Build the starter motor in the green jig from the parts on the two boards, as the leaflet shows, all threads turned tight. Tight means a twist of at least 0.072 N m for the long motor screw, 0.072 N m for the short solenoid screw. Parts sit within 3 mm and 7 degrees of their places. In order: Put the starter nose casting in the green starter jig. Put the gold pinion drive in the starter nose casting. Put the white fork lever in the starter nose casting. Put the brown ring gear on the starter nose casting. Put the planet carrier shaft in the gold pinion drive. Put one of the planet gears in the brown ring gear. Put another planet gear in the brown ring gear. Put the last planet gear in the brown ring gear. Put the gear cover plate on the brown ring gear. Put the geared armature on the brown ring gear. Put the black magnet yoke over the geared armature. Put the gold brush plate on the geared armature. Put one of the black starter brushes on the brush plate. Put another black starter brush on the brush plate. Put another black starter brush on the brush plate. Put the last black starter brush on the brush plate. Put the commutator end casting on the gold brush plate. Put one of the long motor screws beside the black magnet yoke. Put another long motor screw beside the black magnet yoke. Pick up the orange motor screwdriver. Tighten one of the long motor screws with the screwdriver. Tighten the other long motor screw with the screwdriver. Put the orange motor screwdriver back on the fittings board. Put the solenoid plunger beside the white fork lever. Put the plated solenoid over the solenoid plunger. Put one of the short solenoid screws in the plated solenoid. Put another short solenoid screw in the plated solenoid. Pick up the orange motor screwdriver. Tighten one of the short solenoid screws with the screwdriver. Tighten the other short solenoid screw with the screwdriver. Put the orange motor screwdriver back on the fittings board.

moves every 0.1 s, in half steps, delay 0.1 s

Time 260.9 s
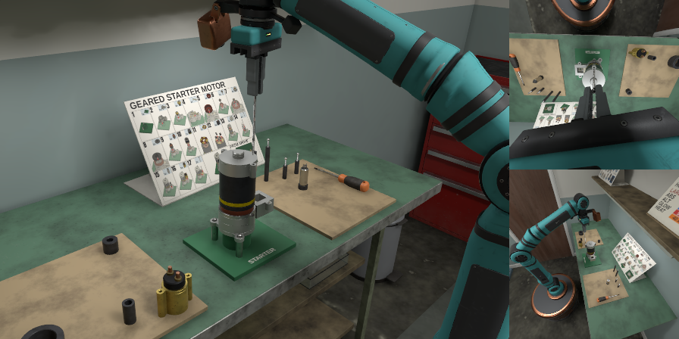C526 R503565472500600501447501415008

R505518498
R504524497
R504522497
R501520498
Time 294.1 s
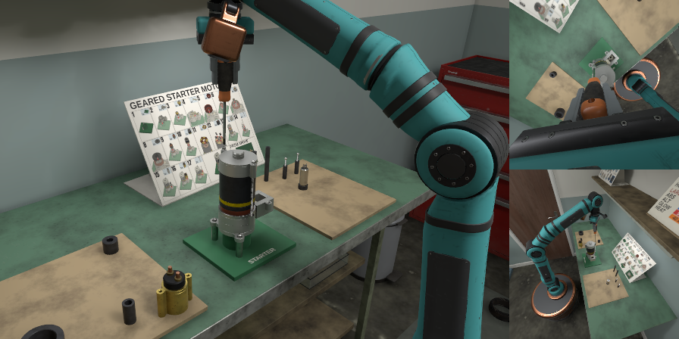C526 R487565489500600500598500518031

R503508499
R501510498
R501506498
hold
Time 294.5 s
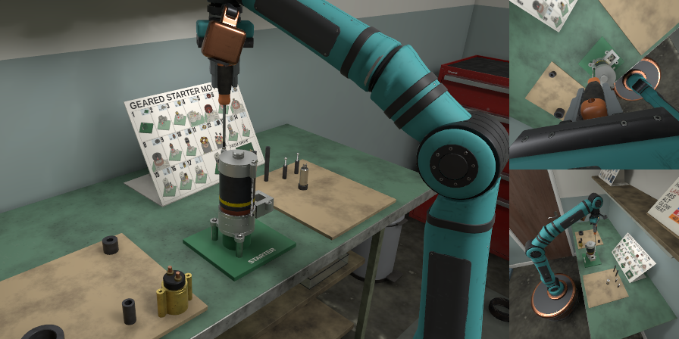C526 R487566489500600500598500518031

hold
R503502499500548500500
R503502499501594498500
R501502498501624498500
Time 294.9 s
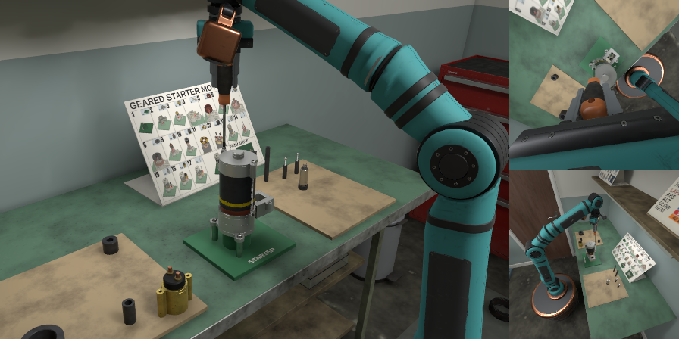C526 R487566489500600500600500501031

R501502498501628498500
R504500497500628500500
R504500497502628501500
R503500499500630500500
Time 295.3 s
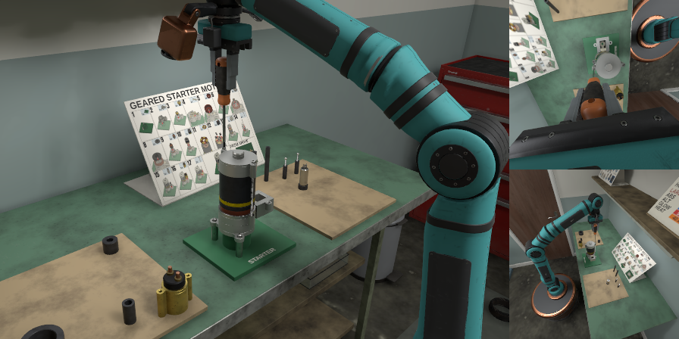C526 R487567489500600500569500427031

R501500498501630498500
R501500498501630498500
R502500497501628498500
R504500497500628500500
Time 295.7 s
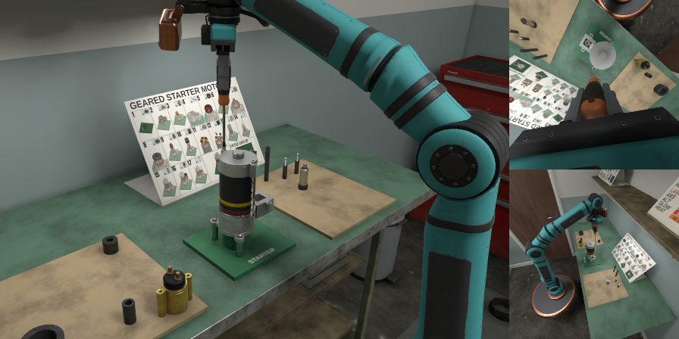C526 R487567489500600500492500400031

R503500499500630500500
R501500498500630500500
R501500498500630500500
R501500498500628500500
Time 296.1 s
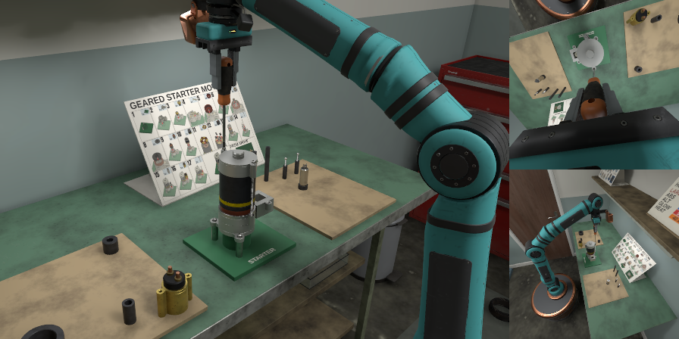C526 R487567490500600500420500439031

R501500498500628500500
R501500498500628500500
R501500498500630500500
R501500498500630500500
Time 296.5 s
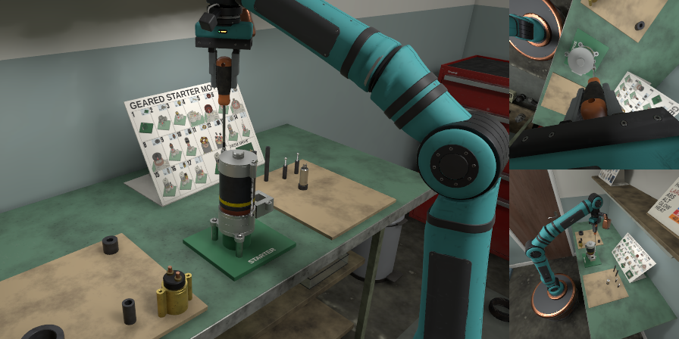C526 R487567490500600501402500518031

R503500499500630500500
R503500499500628500500
R503500499499628502500
R501500498500624500500
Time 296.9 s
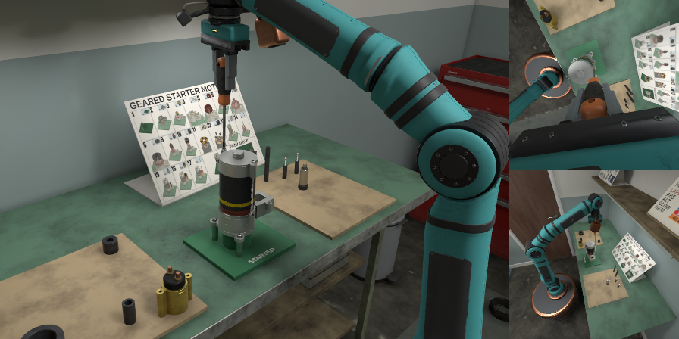C526 R487567490500600500448500585031

R501494498500586500500
R501490498500534500500
R503488499499466502500
R503492499499412502500
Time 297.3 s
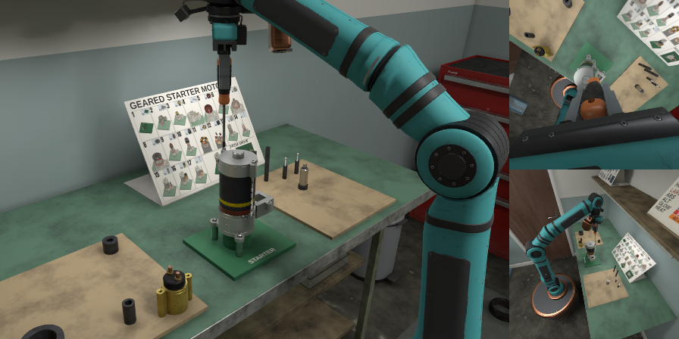C526 R487566490501600500490500599031

R501496498500382500500
R501498498500374500500
R501496498500374500500
R501496498500374500500
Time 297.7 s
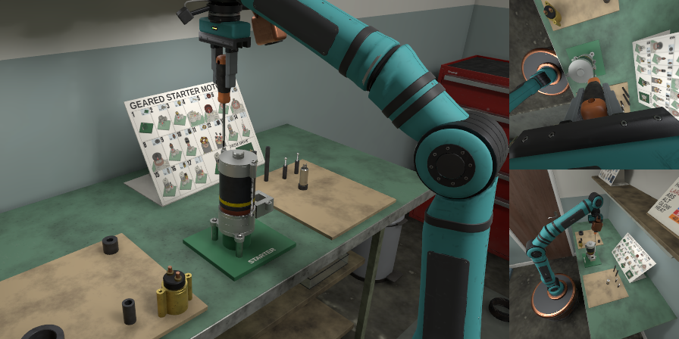C526 R487566490501600500425501566031

R501498498502374501500
R501498498500372500500
R502498497499372502500
R502498497499372502500
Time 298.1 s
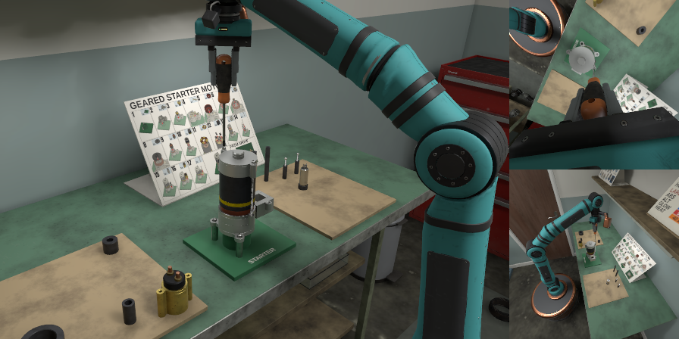C526 R487566490501600500401501489031

R504498497499374502500
R504496497500374500500
R503496499500374500500
R501496498500372500500
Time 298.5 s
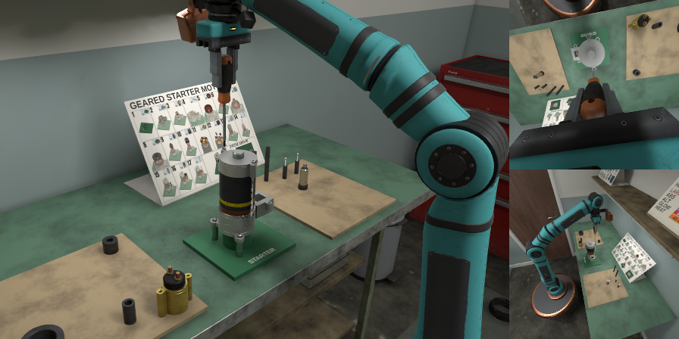C526 R487566489501600500441501420031

R503498499499372502500
R504498497497372501500
R504498497498374499500
R503496499500374500500
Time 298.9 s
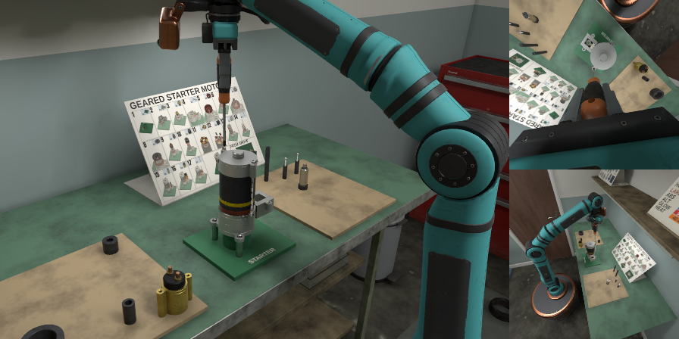C526 R487566489500600500520500402031

R503496499500374500500
R503496499498372499500
R503498499498372499500
R503498499498372499500
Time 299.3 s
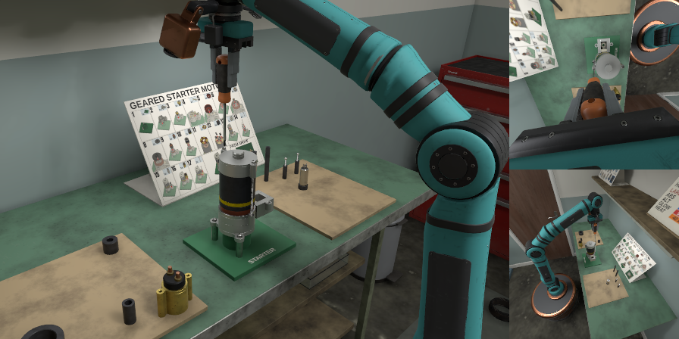C526 R487565489500600500586500449031

R503498499500376500500
R503498499500410500500
R503500499
R501504498500488500500
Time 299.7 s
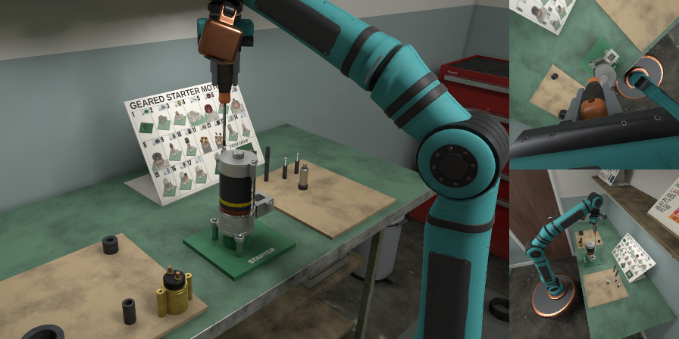C526 R487566489500600500599500515031

R501508498
hold
hold
hold
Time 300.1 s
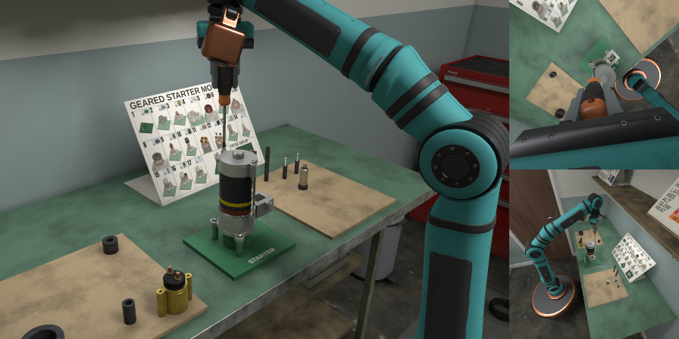C526 R487567489500600500598500517031

R503500499501546498500
R503500499501592498500
R501500498500624500500
R503500499500628500500
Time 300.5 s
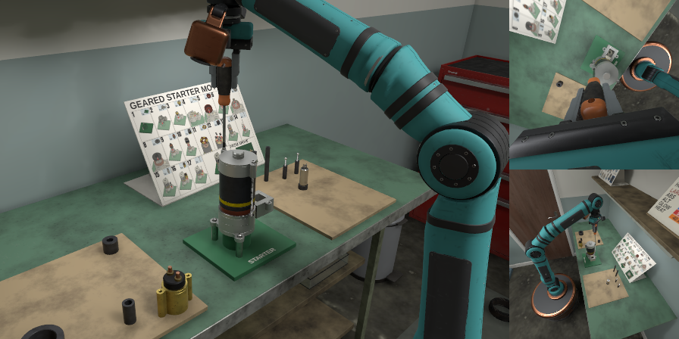C526 R487567489500600500598500481031

R503500499502630501500
R504500497503630499500
R502500497501630498500
R501500498501630498500
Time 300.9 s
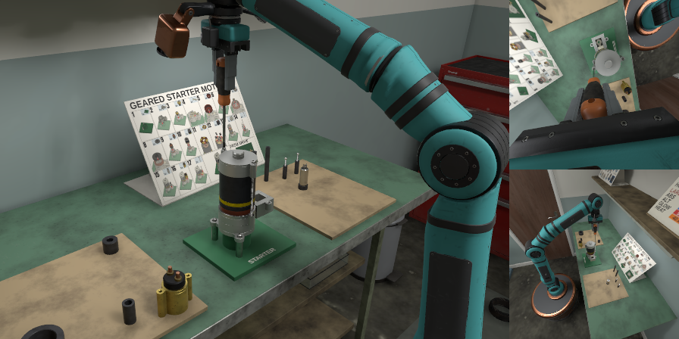C526 R487567489500600500552500414031

R503500499500630500500
R503500499500630500500
R504500497500628500500
R501500498501628498500
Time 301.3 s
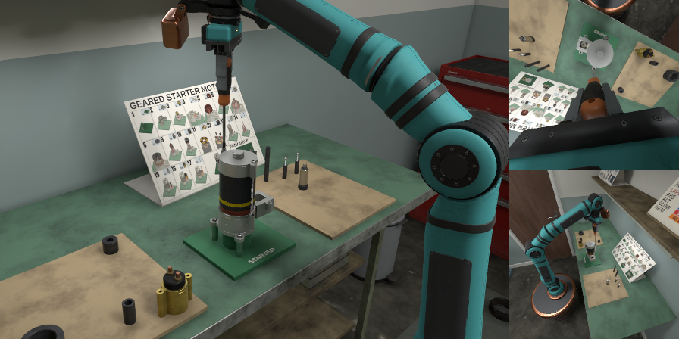C526 R487567490500600500471500404031

R501500498501630498500
R501500498500630500500
R501500498500630500500
R501500498500630500500
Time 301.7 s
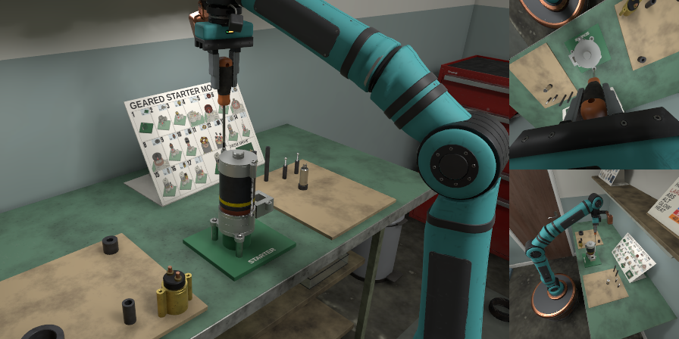C526 R487567490500600500410500457031

R501500498500630500500
R501500498500630500500
R501500498500628500500
R501500498500628500500
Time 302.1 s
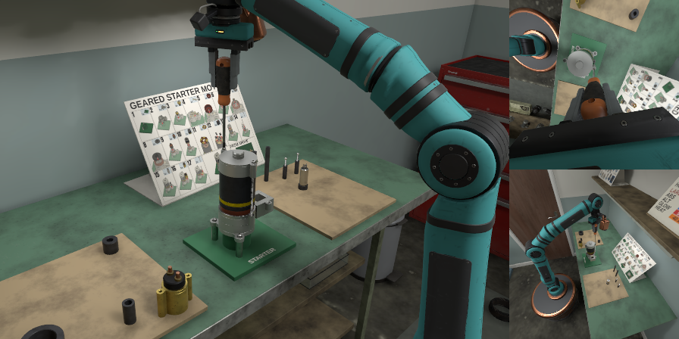C526 R487567490501600501408500539031

R503500499499628502500
R503500499501630503500
R503500499499624502500
R501494498500586500500
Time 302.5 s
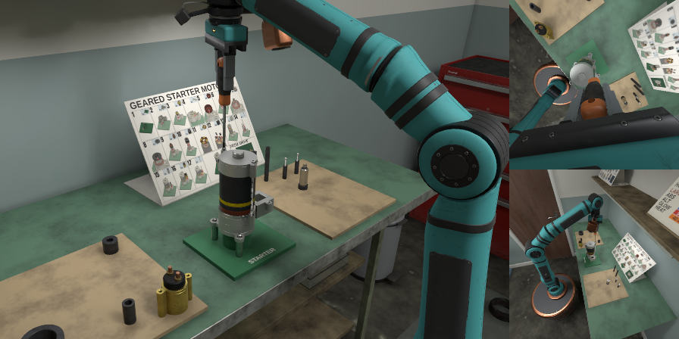C526 R487567490500600500467500594031

R501490498500532500500
R501488498500466500500
R501492498499414502500
R501496498500384500500
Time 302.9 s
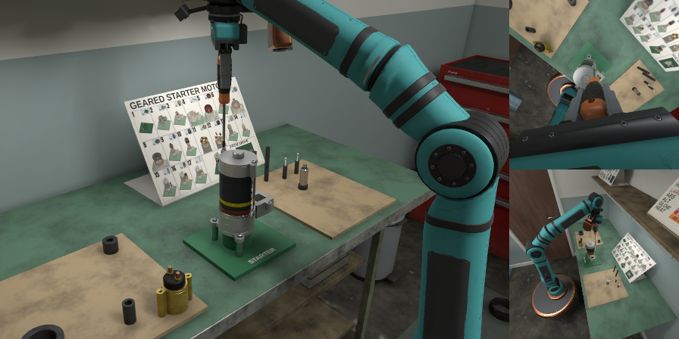C526 R487566490501600500477500597031

R501498498500374500500
R501496498500372500500
R501496498500372500500
R501498498500374500500
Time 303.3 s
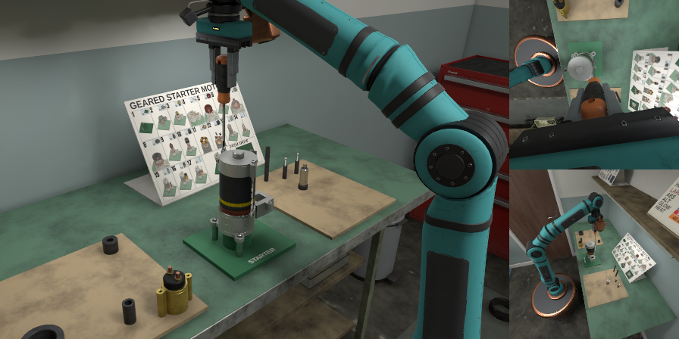C526 R487566490501600500413501550031

R504498497499374502500
R504498497499372502500
R504496497499372502500
R501498498500372500500
